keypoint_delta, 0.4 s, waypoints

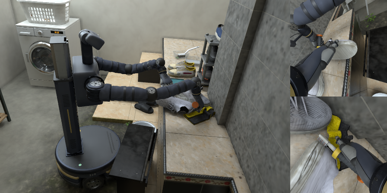R 381 855 1219, -40 91 -5, 91 39 -13, 0, tips 65 96 78, 21 41 87, 5 38 81, -11 37 74, -29 42 57. L 186 809 1382, 1 100 -8, -45 8 89, 30, tips 55 -104 74, 27 -143 96, 4 -154 101, -17 -145 97, -40 -123 85. Base. Camera 1564, 3 53 85, 100 -6 0

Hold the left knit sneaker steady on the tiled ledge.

R501504502500501497500500497t499499502i500499495m500500496r500500496l500500499 L503508498494498503490502510t500500500i500503504m500503504r501508509l500500500 B500500500
